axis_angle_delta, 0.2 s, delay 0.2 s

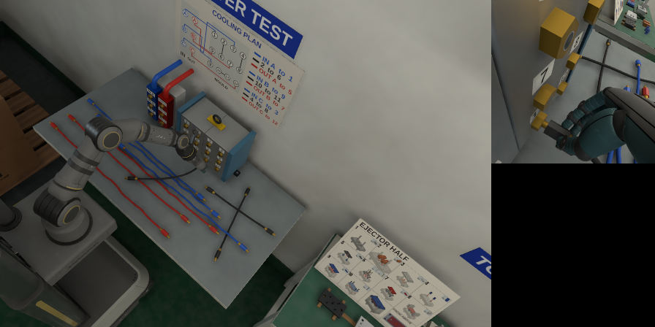R 589 -132 63, 35 20 -92, -5 -97 -23, 9, tips 13 28 104, 18 50 106, 4 50 105. Base. Camera -60 -570 1392, 50 19 -84, 61 -77 19

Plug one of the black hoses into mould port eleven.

position: 0.0 0.0 0.0; rotation: 0.20 -0.15 0.97 0.1; gripper: 1.4; thumb: 0.0 -0.3 0.0; index: 0.0 0.3 0.0; middle: 0.0 0.3 0.0
base: 0.0 0.0 0.0
